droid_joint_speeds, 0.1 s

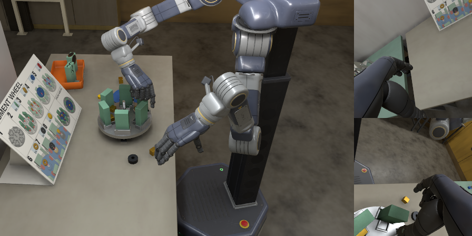R joints 14 61 -73 80 92 -86 -70, 393 45 184, 3 0 -100, -64 77 -2, 53, tips 15 2 125, 15 96 126, 6 44 75, -10 40 66, -21 39 59. L joints 75 32 -21 120 46 -116 -22, 341 420 274, 0 0 -100, -100 0 0, 96, tips 15 12 123, 21 -106 124, 4 -106 125, -13 -107 122, -28 -104 102. Torso joints 662. Base. Camera 527 1099 987, -19 -74 -64, -98 22 4

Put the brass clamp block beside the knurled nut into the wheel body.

[0.08, -0.18, -0.09, 0.45, -0.65, 0.59, 1.59, 0.59, 0.000, 0.044, 0.000, 0.000, -0.045, 0.002, 0.000, 0.000, 0.000, 0.000, 0.000, 0.000, 0.000, 0.000, 0.000, 0.00, 0.00, 0.00, 0.00, -0.01, 0.01, 0.00, 0.00, 0.000, 0.000, 0.000, 0.000, 0.000, 0.000, 0.000, 0.000, 0.000, 0.000, 0.000, 0.000, 0.000, 0.000, 0.000, 0.002, 0.000, 0.000, 0.00]
